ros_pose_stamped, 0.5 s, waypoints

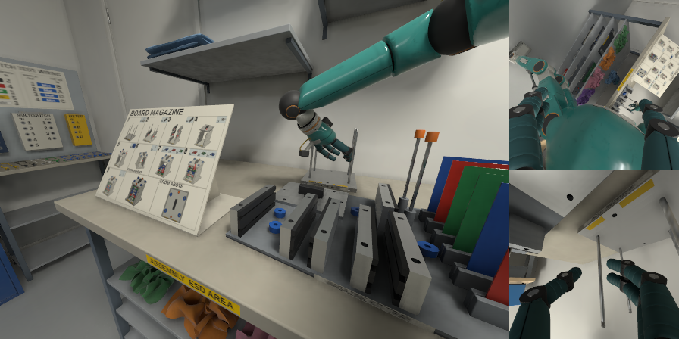R 345 -634 120, -36 -70 -62, 89 -45 -1, 36, tips 0 -27 145, 12 26 146, -12 26 146. L 94 363 85, 40 -71 -58, 61 -27 75, 126, tips 0 75 145, 12 -74 147, -12 -74 147. Base. Head -46 16. Camera 173 -67 228, 67 -69 -28, -72 -70 0
right_pose: {position: {x: 0.3446, y: -0.6344, z: 0.1196}, orientation: {x: 0.767, y: 0.473, z: -0.371, w: 0.225}}
right_gripper: {position: 0.0355}
right_thumb: {thumb_x: 0.0000, thumb_y: -0.0267, thumb_z: 0.1452}
right_index: {index_x: 0.0115, index_y: 0.0259, index_z: 0.1463}
right_middle: {middle_x: -0.0115, middle_y: 0.0259, middle_z: 0.1463}
left_pose: {position: {x: 0.0944, y: 0.3626, z: 0.0849}, orientation: {x: 0.797, y: 0.395, z: 0.023, w: 0.457}}
left_gripper: {position: 0.1261}
left_thumb: {thumb_x: 0.0000, thumb_y: 0.0751, thumb_z: 0.1454}
left_index: {index_x: 0.0115, index_y: -0.0740, index_z: 0.1465}
left_middle: {middle_x: -0.0115, middle_y: -0.0741, middle_z: 0.1465}
base: {forward: 0.0000, left: 0.0000, turn_left: 0.000}
head: {pan: -0.801, tilt: 0.280}

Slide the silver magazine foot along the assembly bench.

right_pose: {position: {x: 0.3445, y: -0.6632, z: 0.0999}, orientation: {x: 0.762, y: 0.458, z: -0.392, w: 0.238}}
right_gripper: {position: 0.0362}
right_thumb: {thumb_x: 0.0000, thumb_y: -0.0273, thumb_z: 0.1455}
right_index: {index_x: 0.0115, index_y: 0.0263, index_z: 0.1463}
right_middle: {middle_x: -0.0115, middle_y: 0.0263, middle_z: 0.1463}
left_pose: {position: {x: 0.0943, y: 0.3624, z: 0.0850}, orientation: {x: 0.797, y: 0.394, z: 0.023, w: 0.457}}
base: {forward: 0.0001, left: -0.0001, turn_left: 0.000}
